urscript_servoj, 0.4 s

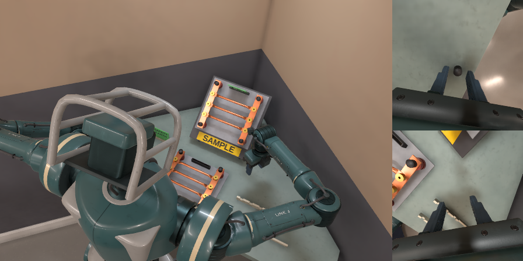R joints 85 48 -96 100 -95 81 -7, 470 -223 122, 1 0 -100, 86 -50 0, 50. L joints 85 100 -123 126 66 -60 -52, 237 419 26, 0 1 -100, -99 -10 0, 36. Torso joints 485. Base. Camera -228 -315 1178, 56 28 -78, 47 -88 2
servoj([1.4804, 0.8371, -1.6713, 1.7395, -1.6620, 1.4086, -0.1307]) # right
rq_move(139) # right
servoj([1.4917, 1.7501, -2.1522, 2.1991, 1.1471, -1.0437, -0.9076]) # left
rq_move(171) # left
set_torso([0.485])
set_base([0.000, 0.000, 0.0000])

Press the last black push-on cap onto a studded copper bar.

servoj([1.4745, 1.7246, -2.1725, 2.1797, 1.1278, -1.0072, -0.8877]) # left
rq_move(255) # left
